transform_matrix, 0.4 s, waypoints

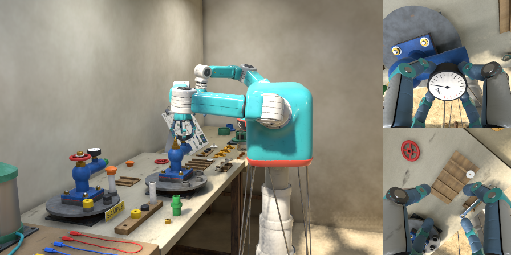R 387 -378 274, 14 1 -99, -91 39 -12, 65, tips 0 -39 123, 38 0 123, 0 40 124, -39 0 123. L 410 -43 218, -1 2 -100, 26 -96 -2, 45, tips 0 29 122, 29 0 122, 0 -29 122, -30 0 122. Base. Camera 101 1750 605, 15 -97 -19, -99 -15 -2
right matrix: -0.381 -0.914 0.138 0.387 -0.923 0.386 0.007 -0.378 -0.059 -0.125 -0.990 0.274; gripper: 0.065; thumb: 0.000 -0.039 0.123; index: 0.038 0.000 0.123; middle: 0.000 0.040 0.124; ring: -0.039 0.000 0.123
left matrix: 0.965 0.262 -0.011 0.410 0.262 -0.965 0.016 -0.043 -0.007 -0.018 -1.000 0.218; gripper: 0.045; thumb: 0.000 0.029 0.122; index: 0.029 0.000 0.122; middle: 0.000 -0.029 0.122; ring: -0.030 0.000 0.122
base: 0.000 0.000 0.000

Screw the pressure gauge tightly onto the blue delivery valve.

right matrix: -0.381 -0.914 0.138 0.387 -0.923 0.385 0.007 -0.378 -0.059 -0.125 -0.990 0.274; middle: 0.000 0.040 0.123
left matrix: 0.807 -0.591 -0.001 0.409 -0.591 -0.807 0.021 -0.044 -0.013 -0.017 -1.000 0.219; gripper: 0.030; thumb: 0.000 0.009 0.113; index: -0.001 0.000 0.107; middle: 0.000 0.001 0.107; ring: 0.000 0.000 0.108
